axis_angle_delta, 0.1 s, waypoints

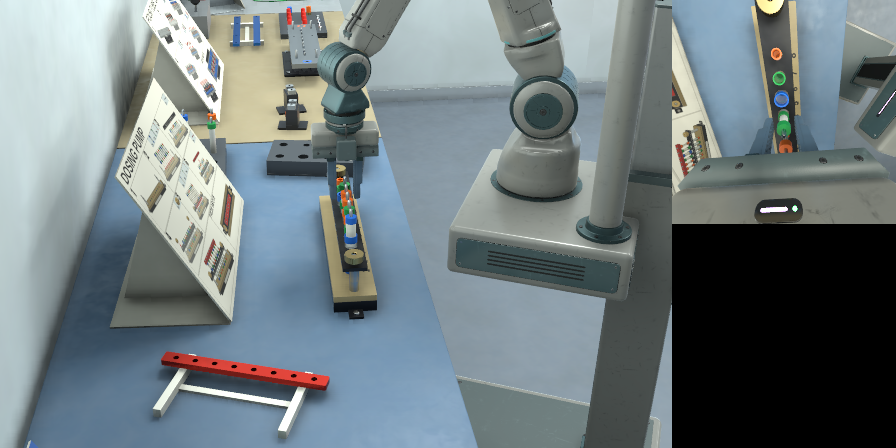R 358 207 122, 0 0 -100, -91 -41 0, 30. Base. Camera -135 1564 844, 31 -82 -48, -94 -35 -1

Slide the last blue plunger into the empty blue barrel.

position: 0.5 -0.3 5.4; rotation: -0.23 0.46 0.86 0.8
base: 0.0 0.0 0.0
